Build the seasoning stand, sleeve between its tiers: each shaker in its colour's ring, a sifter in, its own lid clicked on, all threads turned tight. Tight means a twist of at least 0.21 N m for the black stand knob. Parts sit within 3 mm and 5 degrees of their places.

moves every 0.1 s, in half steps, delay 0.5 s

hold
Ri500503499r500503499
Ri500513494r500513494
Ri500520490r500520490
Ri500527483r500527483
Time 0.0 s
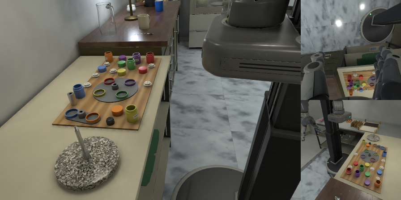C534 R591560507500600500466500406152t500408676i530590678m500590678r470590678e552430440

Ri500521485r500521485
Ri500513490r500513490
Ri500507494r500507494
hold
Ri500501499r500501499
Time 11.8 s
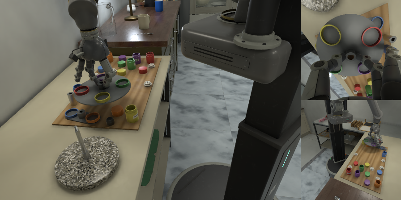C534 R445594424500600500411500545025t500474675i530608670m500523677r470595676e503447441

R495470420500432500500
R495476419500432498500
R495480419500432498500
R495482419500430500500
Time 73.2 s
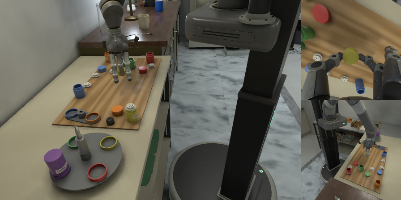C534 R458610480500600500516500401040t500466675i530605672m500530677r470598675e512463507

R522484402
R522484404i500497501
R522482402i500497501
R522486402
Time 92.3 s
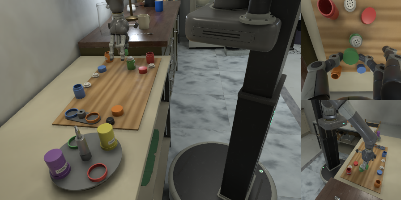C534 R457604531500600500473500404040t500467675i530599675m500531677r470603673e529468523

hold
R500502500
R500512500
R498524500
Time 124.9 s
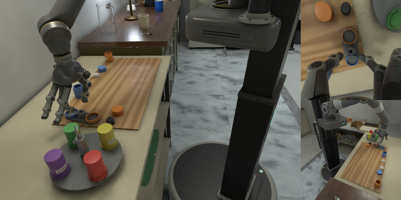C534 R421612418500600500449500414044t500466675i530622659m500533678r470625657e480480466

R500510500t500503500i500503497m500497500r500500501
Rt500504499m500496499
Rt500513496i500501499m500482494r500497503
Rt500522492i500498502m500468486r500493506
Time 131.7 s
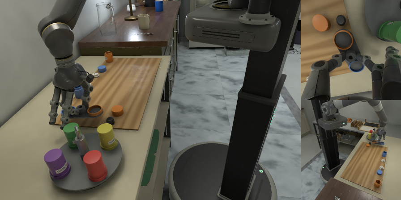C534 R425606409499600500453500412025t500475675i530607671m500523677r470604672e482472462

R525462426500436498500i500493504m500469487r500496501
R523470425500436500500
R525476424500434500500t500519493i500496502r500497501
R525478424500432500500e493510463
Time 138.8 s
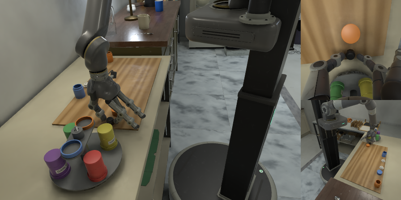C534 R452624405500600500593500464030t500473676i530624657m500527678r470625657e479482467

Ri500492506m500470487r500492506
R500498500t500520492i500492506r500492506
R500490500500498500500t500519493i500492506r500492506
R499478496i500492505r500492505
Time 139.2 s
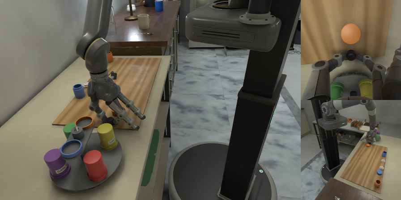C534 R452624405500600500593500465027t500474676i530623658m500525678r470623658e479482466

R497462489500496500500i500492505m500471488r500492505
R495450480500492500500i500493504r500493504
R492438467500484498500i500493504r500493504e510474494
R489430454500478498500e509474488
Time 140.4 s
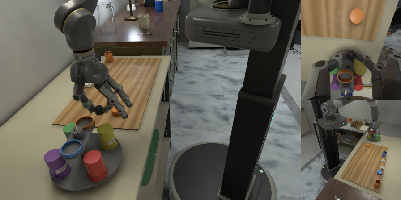C534 R448597389500600500599500489025t500476675i530598675m500524678r470597675e483470461

R484476432500470500500
R487486443500476500500
R492498459500482502500
R494506474500488502500
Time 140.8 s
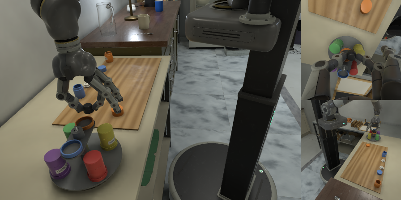C534 R444587374500600500599500513025t500476675i530596676m500524678r470594676e483469451

R497506489
hold
hold
hold
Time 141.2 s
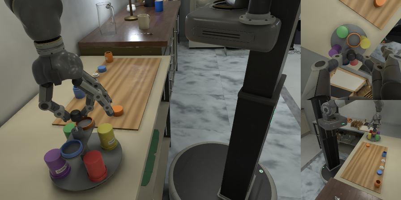C534 R441583361500600500595500531025t500476675i530596676m500524678r470594676e481472441

R498506500
R496512499
R498516500
R500514500
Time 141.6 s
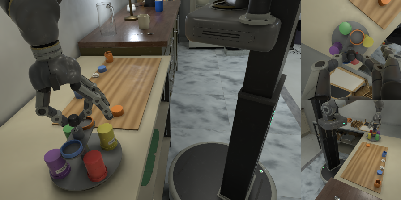C534 R441584360500600500594500533025t500476675i530596676m500524678r470594676e481473440

R502512500
R500510500e495512505
R500508500e495512505
R500506502e497506503
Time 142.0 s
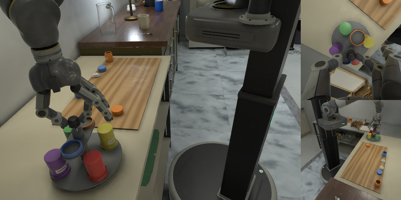C534 R440587360500600500594500533025t500476675i530596676m500524678r470594676e480475439

Re500502502
hold
hold
R500500500
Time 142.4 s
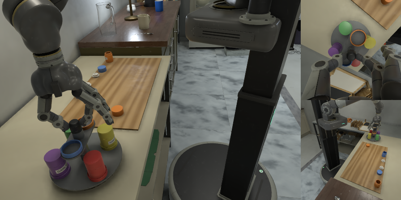C534 R440589359500600500594500533025t500476675i530596676m500524678r470594676e479476440

R500500500500504500500
R500500502498528500500
R500500502498554500500
R500500502500576500500
R500502502500590500500
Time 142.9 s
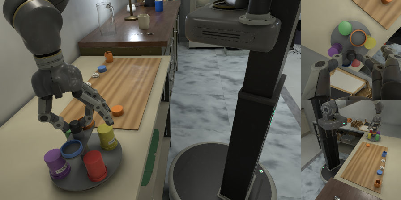C534 R440589359500600500594500533025t500476675i530596676m500524678r470594676e479477440

R500500502500596500500
R500500502500596500500e504492493
R500502502500596500500
R501500502500596500500
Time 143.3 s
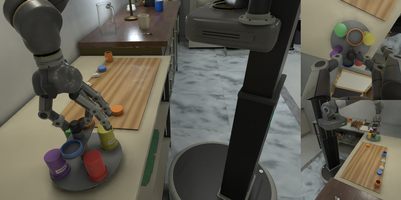C534 R440589360500600499600500505025t500476675i530596676m500524678r470594676e479477440

R501500502500596500500e504492491
R502500500500596500500
R502500500500594500500
R502502500500594500500
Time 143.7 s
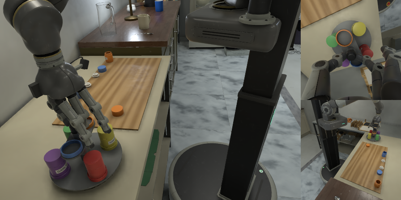C534 R440589360500600499578500437025t500476675i530596676m500524677r470594676e480474438

R502500500500596500500e505492489
R502500500500600500500
R502502500500600500500
R502500500500600500500
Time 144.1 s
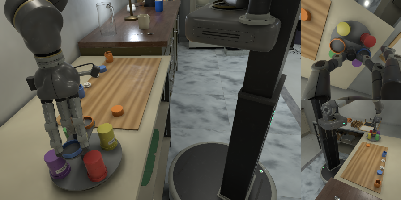C534 R440589360500600500507500400025t500476675i530596676m500524677r470594676e482471435

R502500500500600500500
R502502499500602500500e507492487
R500502498500600500500
R500500498498600500500
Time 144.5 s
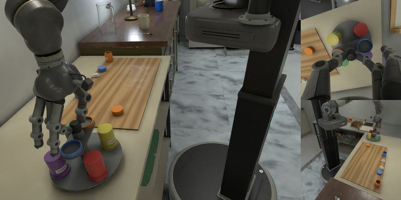C534 R441590360499600500437500423025t500476675i530596676m500524677r470594676e484468432

R500500498498600500500
R500502498500600500500
R500502498500600500500
R500500498500600500500e511490480
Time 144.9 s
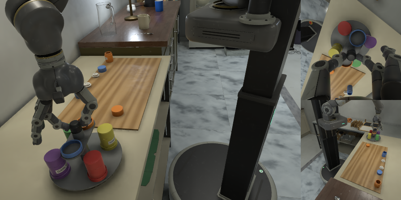C534 R441590360500600501401500489025t500476675i530596676m500524677r470594676e486466429

R500500498500602500500
R498502500500602500500
R498502500500592500500
R498500500500578500500
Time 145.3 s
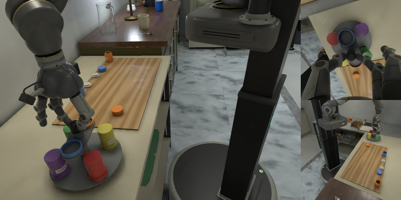C534 R441590360500600500415500553025t500476675i530596676m500524677r470594676e488464425

R500502500500552500500
R500502500500522500500e500500500
hold
R500502500500500500500
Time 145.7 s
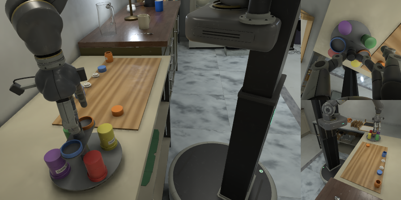C534 R441590360500600500477500597025t500476675i530596676m500524677r470594676e491461420

hold
hold
R500502500500502500500t500509497m500485495
R500500500500504500500t500501500m500499500
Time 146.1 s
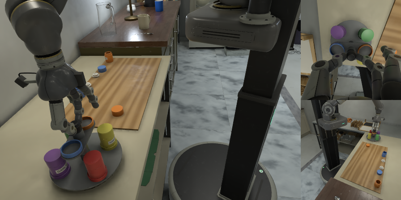C534 R441590360500600500509500600025t500476675i530596676m500524677r470594676e493460418

Rt500498500m500501500
R500502502500496500500t500497500m500502500
R500502502500472500500t500496500m500503500
R500502500500442500500t500493500i500508496m500506500r500509496
R502500500498416500500t500493500i500517491r500519490
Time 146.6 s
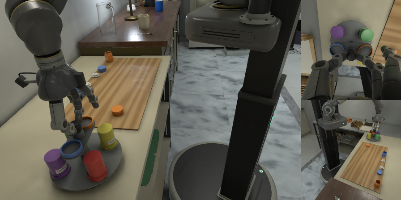C534 R441590360500600500510500599026t500475675i530596676m500525678r470594676e493460418

R501500502498402500500i500517490r500517490
R501500502500396500500i500516489r500518488e483514529
R500500502500394500500i500513490r500513490
R500500502500396500500i500510492r500510493
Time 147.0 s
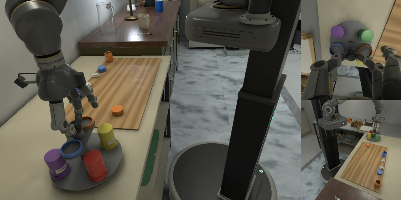C534 R441590360500600500502500600032t500472676i530596676m500527678r470594676e493460418

R500500502500398500500r500505496
R500500500500400500500r500502498
R500502502500400500500i500502499
R500502502500400500500e485518521
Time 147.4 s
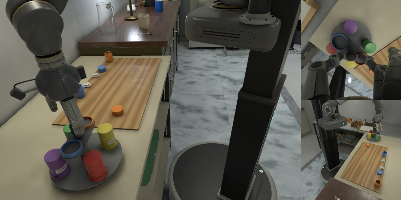C534 R441590360500600500436500577043t500466676i530614665m500532678r470614665e489463423

R500500500500400500500r500503497
R500500502500400500500r500503497
R500502500500400500500i500501499r500503497
R500502500502400500500r500503497e483524518
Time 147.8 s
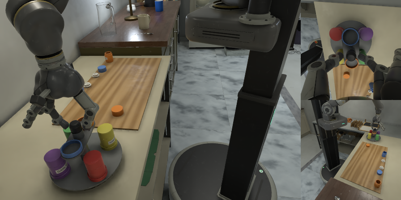C534 R441590360500600500400500508044t500465676i530623658m500532678r470622659e487465428

R498500500502402500500r500503497
R498500501500404500500
R500500500500406500500r500505496
R500502500500404500500r500506495e491516510
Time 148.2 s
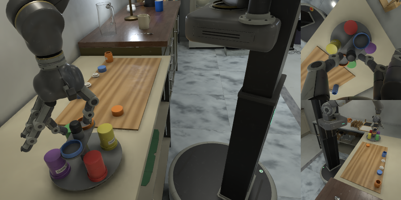C534 R441590360500600500429499429044t500465676i530624658m500532678r470618663e484469433

R499500498500404500500r500506495
R500500500500404500500r500505496
R500500498502404500500r500505496
R500502500502406500500t500502500m500498500r500504496e492516506
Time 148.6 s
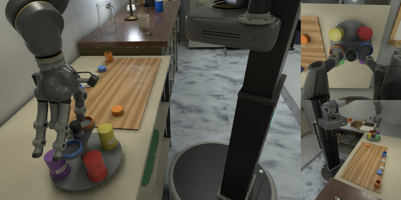C534 R440591360499600500488500401044t500465676i530623658m500532678r470616665e482472436

R500502500500414500500t500511500m500489500
R500500500500426500500t500505499i500501499m500493498r500502498
R502500499500452500500t500501500m500499500
R500500498500480500500t500504500m500501500
